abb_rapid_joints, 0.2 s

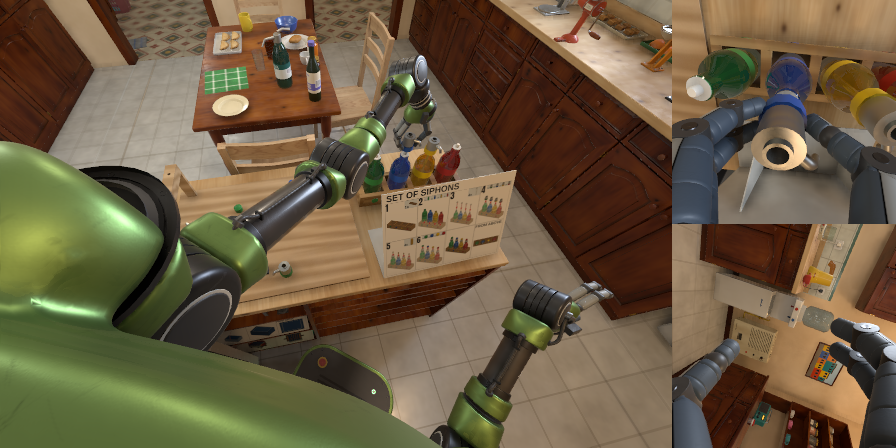R joints 9 -7 122 -34 -92 20, 514 -437 200, 64 -73 -24, 42 7 90, 80, tips 0 -49 146, 12 48 147, -12 48 147. L joints -4 63 39 27 -78 131, 808 121 251, -4 5 -100, 60 -80 -6, 32, tips 0 25 144, 12 -24 146, -12 -25 146. Torso joints 693. Base. Camera 97 31 835, 47 24 -85, 45 -89 0
T_ROB_R: MoveAbsJ [8.7,-6.7,121.7,-34.2,-92.3,19.5], vmax, fine, tool0;
T_ROB_R: g_MoveTo 79.6;
T_ROB_R: Set_thumb [0.0,-48.7,145.8];
T_ROB_R: Set_index [11.5,48.0,147.0];
T_ROB_R: Set_middle [-11.5,48.0,147.0];
T_ROB_L: MoveAbsJ [-4.4,62.7,39.3,27.4,-77.7,131.1], vmax, fine, tool0;
T_ROB_L: g_MoveTo 32.3;
T_ROB_L: Set_thumb [0.0,25.4,144.4];
T_ROB_L: Set_index [11.5,-23.6,146.4];
T_ROB_L: Set_middle [-11.5,-24.5,146.3];
Set_torso [693.3];
Set_base [0.0,0.0,0.0];

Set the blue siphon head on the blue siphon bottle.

T_ROB_R: MoveAbsJ [8.7,-6.7,121.8,-34.2,-92.3,19.5], vmax, fine, tool0;
T_ROB_R: g_MoveTo 79.7;
T_ROB_R: Set_thumb [0.0,-48.1,145.7];
T_ROB_R: Set_index [11.5,48.9,146.8];
T_ROB_R: Set_middle [-11.5,48.9,146.8];
T_ROB_L: MoveAbsJ [-4.3,62.5,36.7,27.8,-75.1,129.7], vmax, fine, tool0;
T_ROB_L: g_MoveTo 17.4;
T_ROB_L: Set_thumb [0.0,5.4,137.4];
T_ROB_L: Set_index [11.5,-7.6,140.9];
T_ROB_L: Set_middle [-11.5,-8.5,141.0];
Set_base [0.0,-0.1,0.0];
